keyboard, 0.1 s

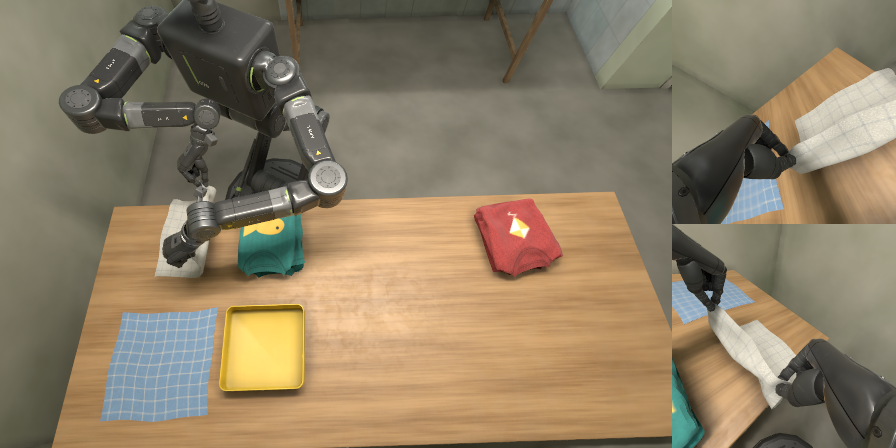R -421 953 578, 16 93 -34, -89 0 -45, 0, tips 12 39 125, 17 51 125, 6 45 63, -10 43 56, -22 42 51. L -416 946 345, 1 100 -7, 99 0 16, 0, tips 20 -43 125, 17 -52 126, 6 -45 63, -10 -43 56, -22 -42 51. Base. Camera 1074, -1 91 42, 100 1 0

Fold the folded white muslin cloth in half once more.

R> a2 L> a3 f1
